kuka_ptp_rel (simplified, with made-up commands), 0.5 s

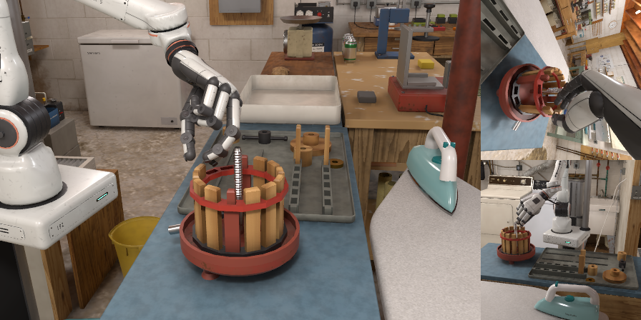R joints -14 -8 123 -74 57 24, 559 -51 206, -1 -61 -79, 100 -4 3, 22, tips 21 45 177, 33 89 178, 9 88 178, -14 57 94, -30 56 84. Torso joints 510. Base. Camera 941 -816 538, -34 86 -38, 93 36 -2

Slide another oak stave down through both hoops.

PTP_REL {A1 -9.53, A2 5.12, A3 -6.23, A4 -1.07, A5 7.49, A6 0.38}
GRIP(23.8)
SET_thumb({thumb_x 0.0, thumb_y -1.1, thumb_z 0.0})
SET_middle({middle_x 0.0, middle_y 0.9, middle_z 0.0})
